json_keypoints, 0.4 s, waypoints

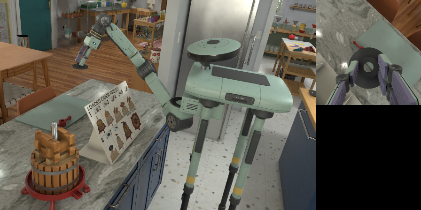R 796 -6 365, 35 29 -89, 65 -76 0, 35. Base. Camera 136 1304 808, 15 -90 -41, -97 -22 13
{"arm": {"points": [754.2, -41.5, 471.7, 777.9, 14.7, 364.7, 814.0, -27.0, 365.0]}, "base": [0.0, 0.0, 0.000]}

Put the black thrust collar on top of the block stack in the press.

{"arm": {"points": [761.1, 47.0, 514.0, 795.2, 92.1, 407.6, 809.1, 77.2, 407.8]}, "base": [-0.1, 0.1, 0.000]}
